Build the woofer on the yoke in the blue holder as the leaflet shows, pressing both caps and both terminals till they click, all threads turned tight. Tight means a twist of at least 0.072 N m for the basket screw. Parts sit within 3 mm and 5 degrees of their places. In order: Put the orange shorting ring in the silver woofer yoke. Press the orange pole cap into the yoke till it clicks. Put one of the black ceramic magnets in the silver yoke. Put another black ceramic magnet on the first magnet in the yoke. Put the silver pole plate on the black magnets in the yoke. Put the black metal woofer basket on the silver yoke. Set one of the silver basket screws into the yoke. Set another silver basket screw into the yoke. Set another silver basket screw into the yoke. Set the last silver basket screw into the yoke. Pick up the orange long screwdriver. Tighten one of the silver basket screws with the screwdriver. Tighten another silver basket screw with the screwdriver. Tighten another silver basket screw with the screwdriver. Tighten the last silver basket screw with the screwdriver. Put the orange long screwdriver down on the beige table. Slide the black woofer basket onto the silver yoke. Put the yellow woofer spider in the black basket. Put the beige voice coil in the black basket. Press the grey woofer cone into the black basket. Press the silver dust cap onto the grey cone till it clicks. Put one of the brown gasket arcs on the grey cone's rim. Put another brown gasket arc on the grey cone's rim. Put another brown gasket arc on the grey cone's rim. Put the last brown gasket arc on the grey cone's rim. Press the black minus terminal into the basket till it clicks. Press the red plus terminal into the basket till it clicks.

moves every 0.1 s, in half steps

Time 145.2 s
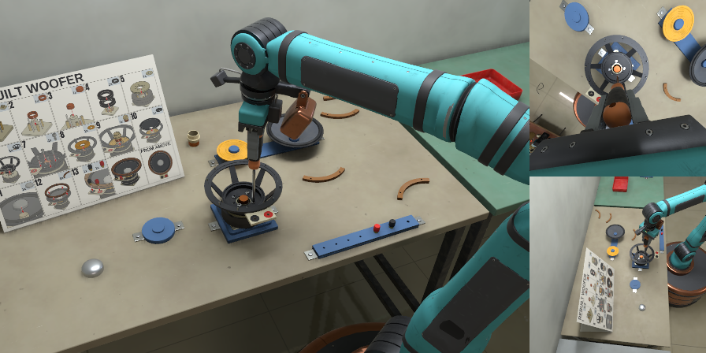C542 R502676468497600501527500596033

R502486498500490498500
R502488499500430500500
R500494500500390500500
R500498500500376500500
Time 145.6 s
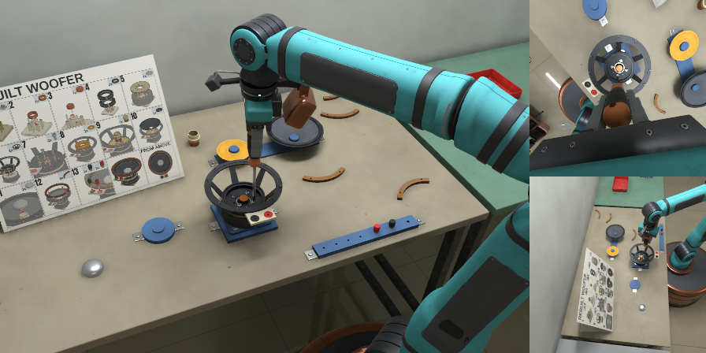C542 R502674469498600499482501598033

R500498500500374500500
R501498498499374502500
R499496497501372503500
R500498497502372501500
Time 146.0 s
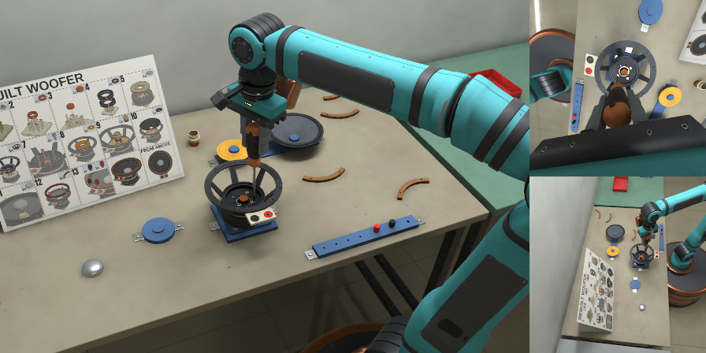C542 R502674469499600498416500554033

R499498498501372502500
R499498498500374500500
R499496498500374500500
R500498498500374500500
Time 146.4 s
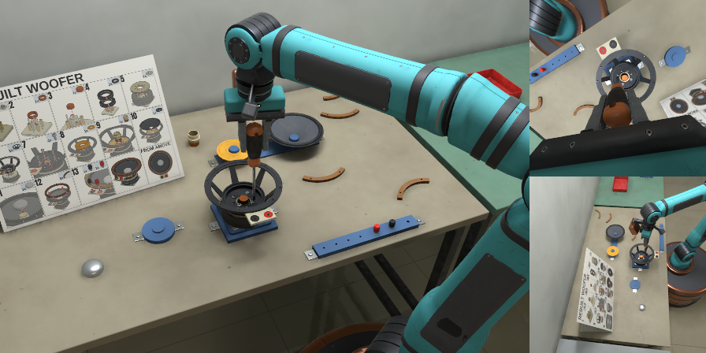C542 R501674469501600498401500485033

R500498498500372500500
R501498496500372500500
R500496496499372502500
R501496496499372501500
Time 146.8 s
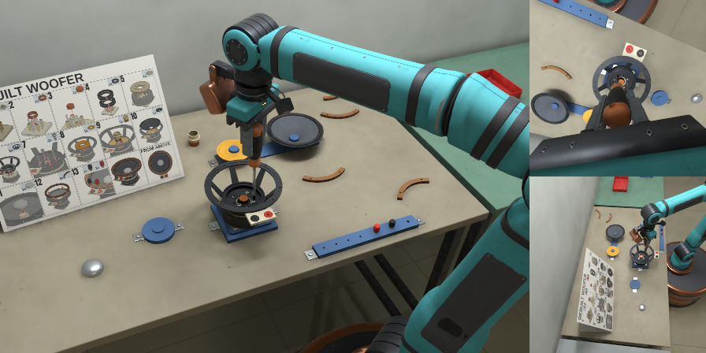C542 R501674468502600499453500412033

R501498497500372500500
R503498497500374500500
R504498497500374500500
R504498498500374500500
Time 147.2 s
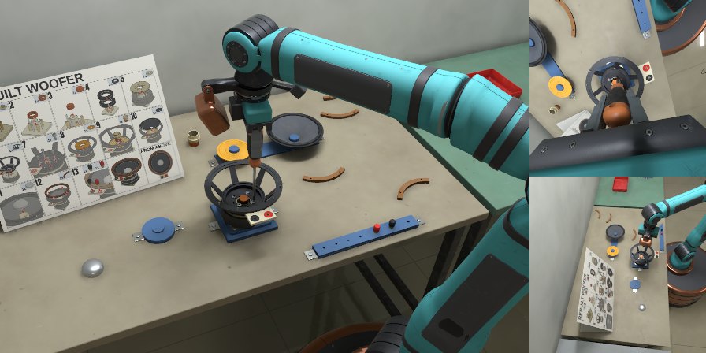C542 R502674468502600501522500403033

R502498498500372500500
R503498497500372500500
R502496497500372500500
R503500497500398500500
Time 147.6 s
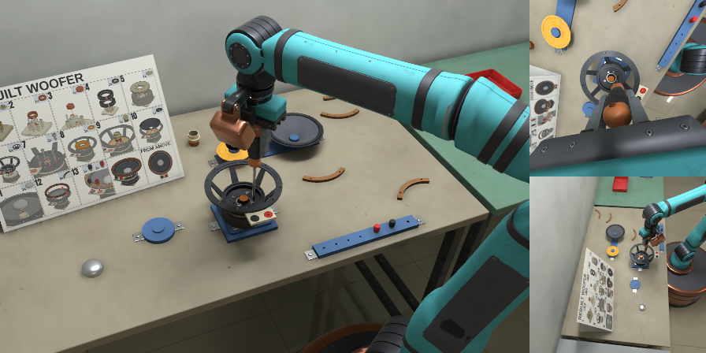C542 R502674468500600502591501459033

R502508499499442498500
R502510499499478498500
hold
hold
R501500498
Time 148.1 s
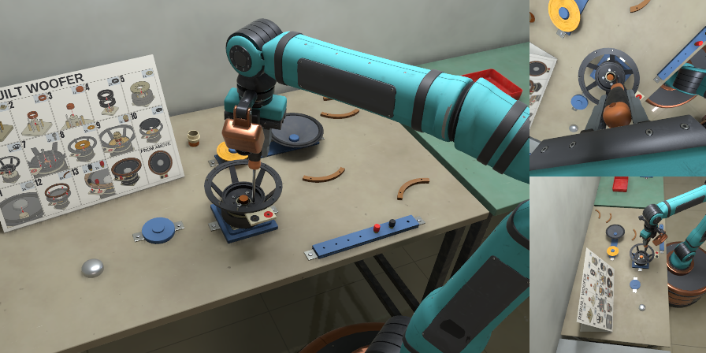C542 R502676468500600502597500475033

hold
hold
R502500499500546500500
R502502499500592500500
R502502499500622500500
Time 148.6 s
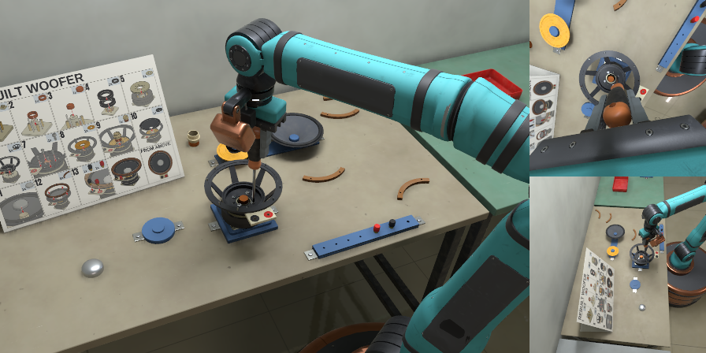C542 R502676468501600502582500443033

R500502500500628500500
R502502499502630499500
R501502498501630498500
R501502498501628498500
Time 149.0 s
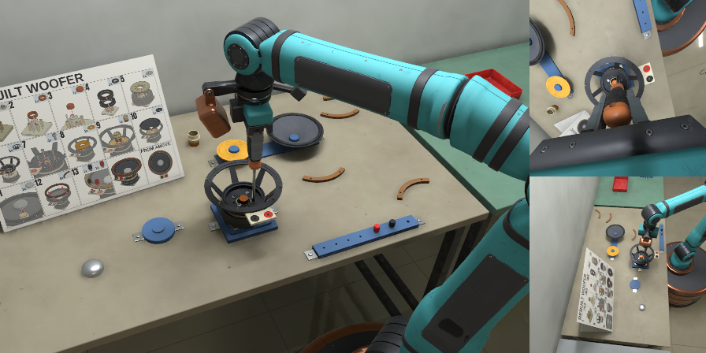C542 R502676468502600500514500401033

R500502498500628498500
R500502500502628498500
R500502500502630498500
R502502499502630499500
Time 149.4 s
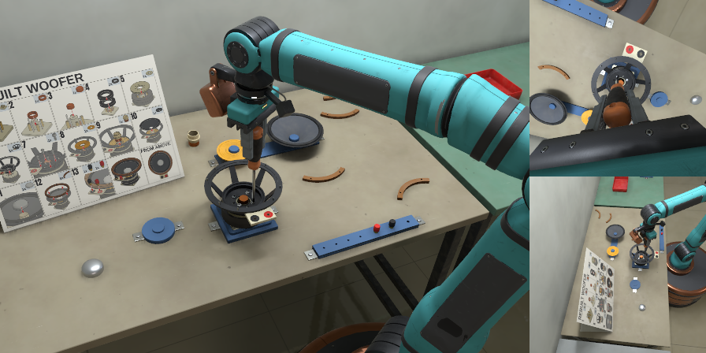C542 R501676468502600498437499423033

R502502499502630499500
R503502500501630499500
R502502501501628498500
R502502501501628498500
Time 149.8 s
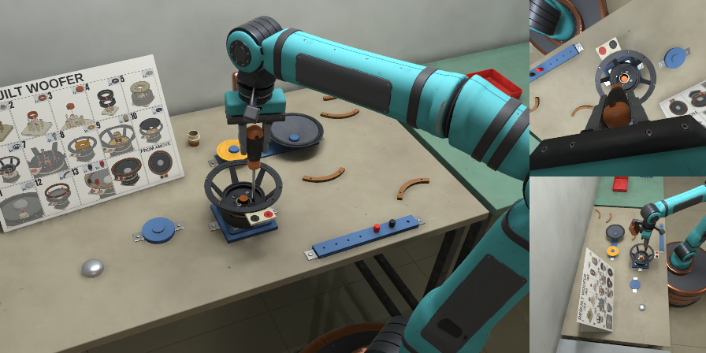C542 R501676469499600497400499494033

R502502500500628498500
R502502500500630498500
R502502500500630498500
R502502499501630497500
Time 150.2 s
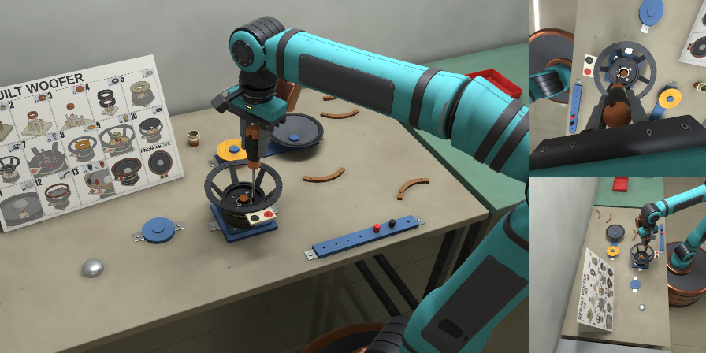C542 R502676469498600498428500569033

R503502498500630497500
R503502497500628497500
R504502497499628497500
R502500499499624498500
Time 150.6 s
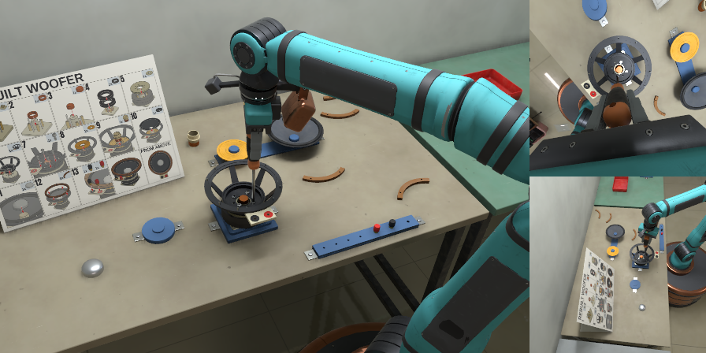C542 R502676469497600500501500600033

R502496498500588498500
R502490498500540500500
R503488497500472500500
R502490499500416500500
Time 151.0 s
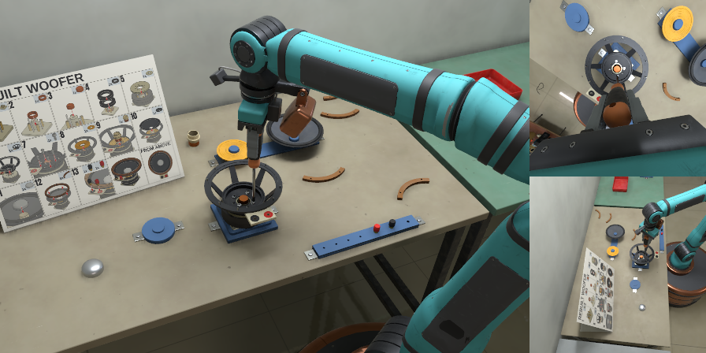C542 R502675469498600500515500599033

R500494500500384500500
R500498500500374500500
R500498498500374500500
R499498496502374501500
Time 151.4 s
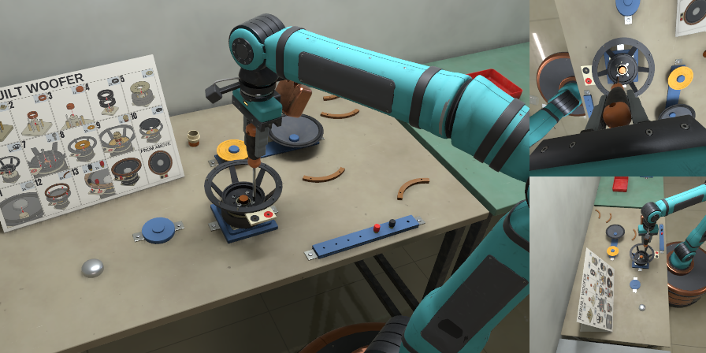C542 R502675469499600498440501580033

R499498497502374501500
R500498497500372500500
R500498497500372500500
R501498497500372500500
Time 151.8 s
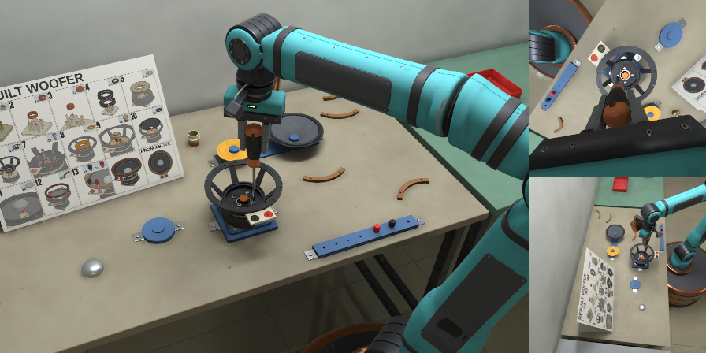C542 R501675469500600498400501510033

R502496498500374502500
R502496498500374502500
R501498496500372500500
R502498496500372500500
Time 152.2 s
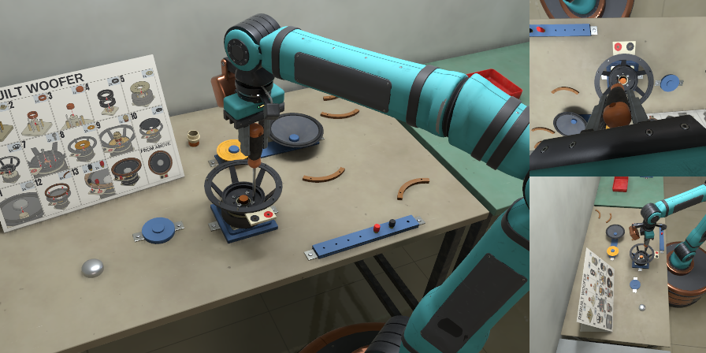C542 R502675468502600499425500433033

R502498497500372500500
R501498499500374500500
R502498499500372500500
R501498497500372500500
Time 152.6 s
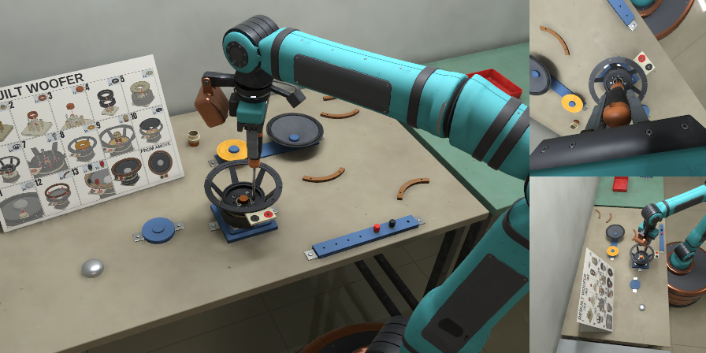C542 R502675468502600500498501400033

R504496498498372500500
R504496498500374500500
R502498499500374500500
R503498499500372500500
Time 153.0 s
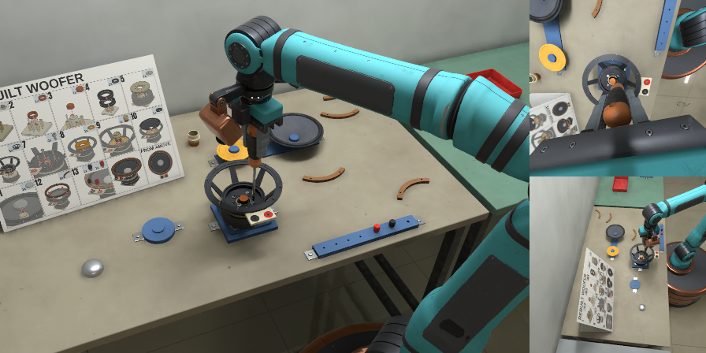C542 R502675468501600502572500431033

R501498498500376500500
R502502499500410500500
R501508497500454500500
R501508497
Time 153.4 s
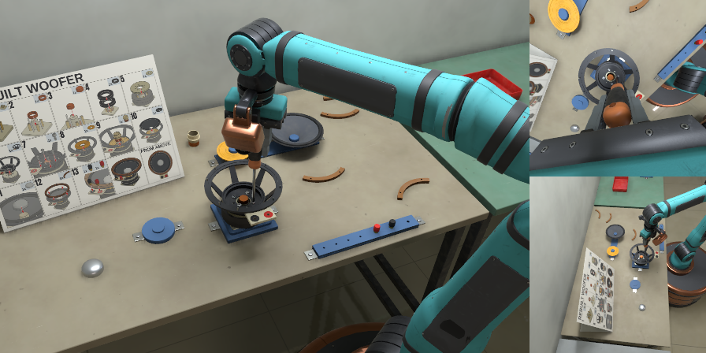C542 R502676468500600502597500474033

R501504498
hold
hold
R500502500499508498500
R500502500499546498500
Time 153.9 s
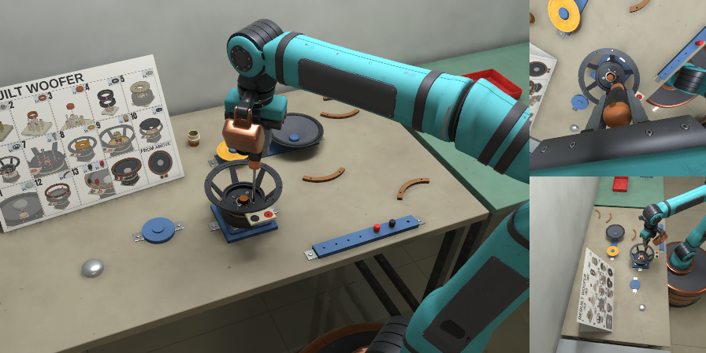C542 R502676468500600502596500474033

R499502498500588500500
R501502497502618499500
R501502497502628499500
R502502499500630500500
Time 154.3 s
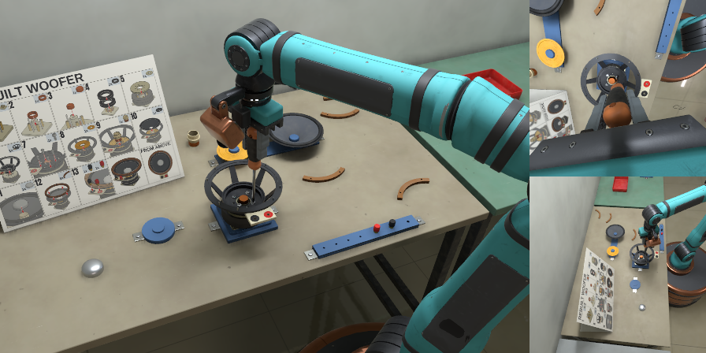C542 R502676468502600501561500421033

R501502498500630500500
R501502498503630499500
R500502498502628499500
R500502500502628498500
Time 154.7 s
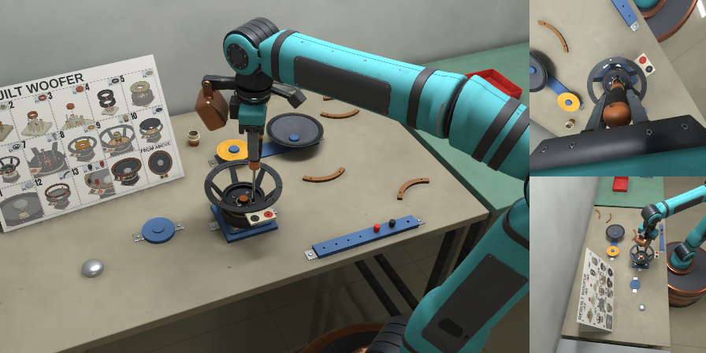C542 R502676468502600499483500401033

R502502500502630500500
R502502499502630499500
R502502499502630499500
R501502501500630497500
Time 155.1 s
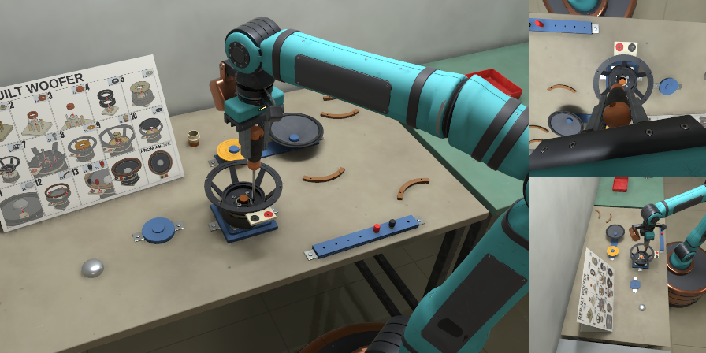C542 R502676468501600498416499445033

R502502501499630497500
R502502501501630498500
R502502498500630498500
R502502498502630498500
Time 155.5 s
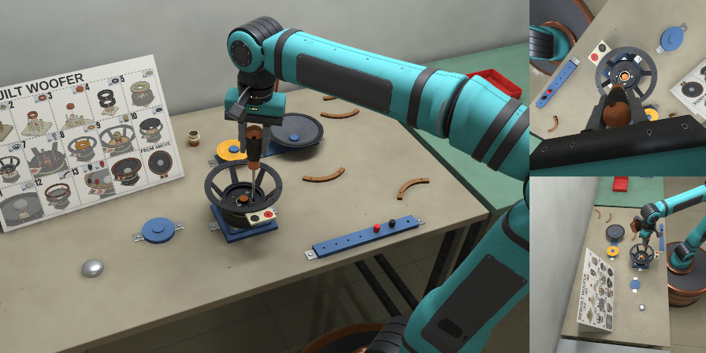C542 R502676469499600497403499525033

R502502500500628498500
R502502499499628498500
R503502500499630498500
R503502497500630497500
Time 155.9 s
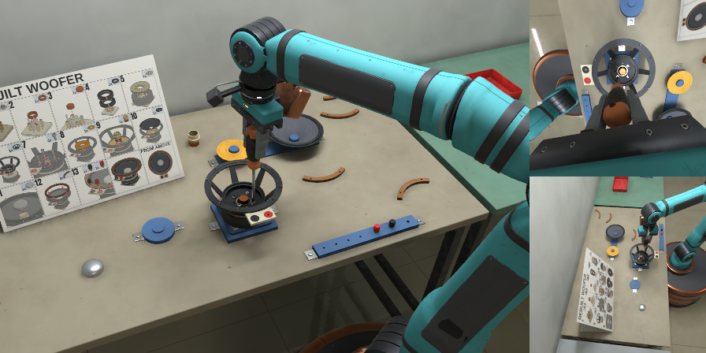C542 R502676469498600498443500582033

R504502497501630498500
R503502497501624498500
R502496498500588498500
R502490498500540498500
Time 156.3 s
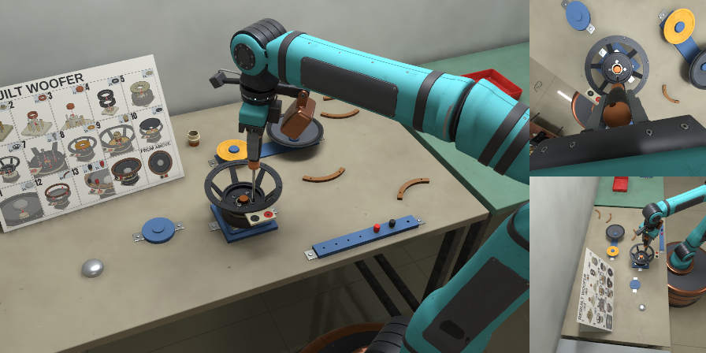C542 R502676469497600501519500598033

R502488500500472498500
R502490499500418500500
R500496498500384500500
R500498498500374500500
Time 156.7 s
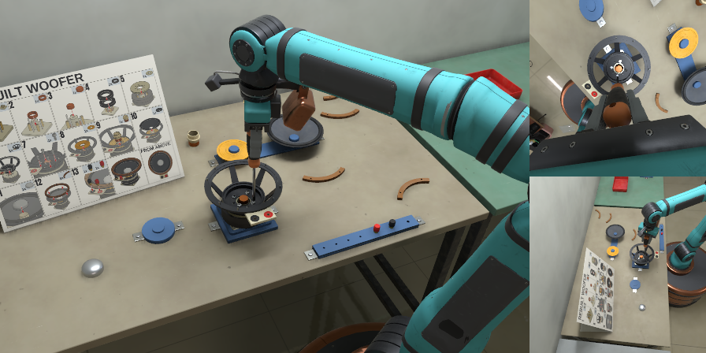C542 R502675469498600499486500599033

R500498498500374500500
R501496498500374500500
R501496498500374500500
R500498497501372501500
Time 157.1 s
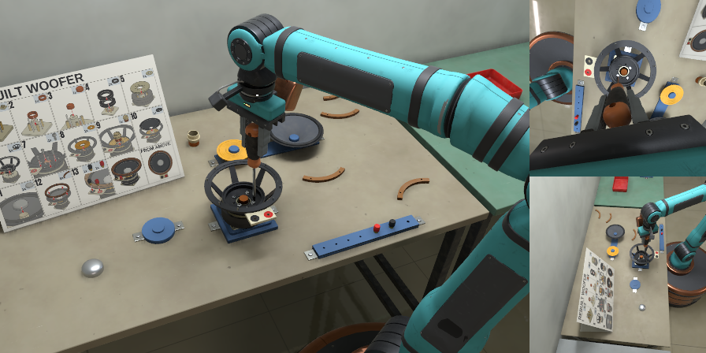C542 R502675469499600498418501558033

R500498497501372502500
R501498497500372500500
R502498498500372500500
R502498498500374500500
